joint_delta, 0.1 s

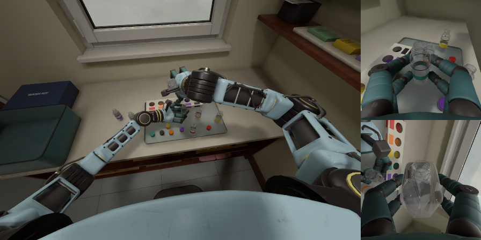R joints 65 38 -66 128 27 -88 60, 521 -63 272, 80 15 -59, 55 21 81, 50, tips 19 -33 131, 19 33 131, -19 33 131, -19 -33 131. L joints 29 22 -52 89 82 -32 41, 511 -86 97, 32 -88 -34, -94 -34 0, 23, tips 18 19 130, 19 -20 130, -19 -21 131, -19 21 130. Torso joints 695. Base. Head -8 56. Camera 125 -11 603, 55 -8 -83, -14 -99 0

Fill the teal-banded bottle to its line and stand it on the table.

R504503488502492502505485t500519496i500473492m500472492r500528492 L414589567732175473877485t500484494i500525490m500524490r500476490
